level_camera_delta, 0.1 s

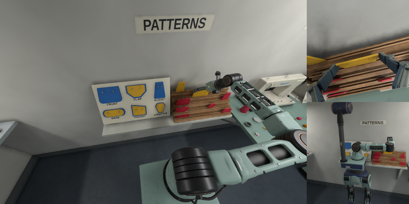R 400 556 630, -10 80 60, 99 0 17, 138. Base. Head -10 48. Camera 765, 0 74 67, 100 0 0

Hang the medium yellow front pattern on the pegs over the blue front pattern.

R499500500501500500481 B500500500
